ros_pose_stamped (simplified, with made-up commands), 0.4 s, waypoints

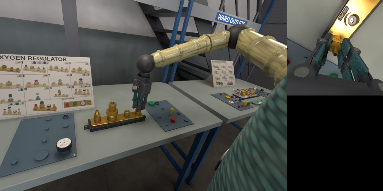R 643 -142 963, 0 1 -100, 99 13 1, 24. Camera 181 255 1334, 66 -60 -45, -61 -78 14
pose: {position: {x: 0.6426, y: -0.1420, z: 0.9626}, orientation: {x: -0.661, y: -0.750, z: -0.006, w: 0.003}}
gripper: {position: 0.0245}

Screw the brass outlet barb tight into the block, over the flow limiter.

pose: {position: {x: 0.6428, y: -0.1423, z: 0.9623}, orientation: {x: -0.909, y: -0.417, z: -0.002, w: 0.005}}
gripper: {position: 0.0130}
